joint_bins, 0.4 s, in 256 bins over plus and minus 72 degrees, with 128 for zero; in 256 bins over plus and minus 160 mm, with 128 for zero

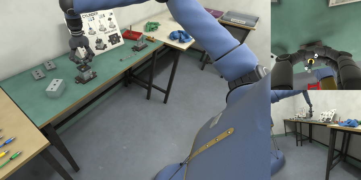R joints 121 17 -126 72 -74 35 -103, 936 -150 893, 1 0 -100, -44 -90 -1, 0, tips 0 -14 159, 15 4 157, -15 13 160. Torso joints 444. Base. Camera 276 383 1420, 34 -64 -69, -87 -50 4

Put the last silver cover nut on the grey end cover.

124 131 138 128 119 121 196 0 128 128 128 128 128 128 128 128 128 127 128 128 128
